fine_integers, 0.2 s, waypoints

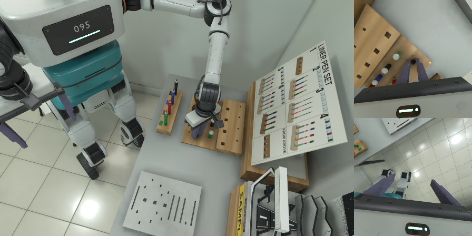R 297 -224 261, 0 0 -100, 0 -100 0, 128. L 497 211 24, 0 0 -100, -9 -100 0, 21. Base. Camera 747 -195 817, -38 41 -83, 66 75 7
29735,-22449,26140,-31415,6,-3,12800,49662,21072,2419,31358,-1365,9,2136,0,0,0

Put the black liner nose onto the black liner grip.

29740,-22445,26148,-31413,6,-6,12800,49688,21067,2400,31356,-1220,32,36,-4,0,2
